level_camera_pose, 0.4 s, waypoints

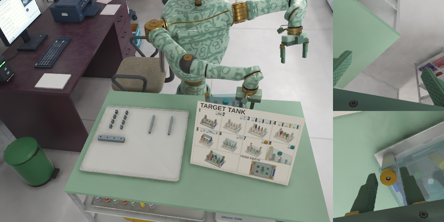R 308 944 868, 0 100 0, -97 0 25, 36. L 574 825 1088, 10 92 -37, 96 0 28, 110. Base. Camera 1056, -6 73 68, 100 8 0
R577736467500600500403500525036 L644706522510592463596500528110 B500500500

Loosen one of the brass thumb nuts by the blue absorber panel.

R577736467500600500459500591036 L643706522
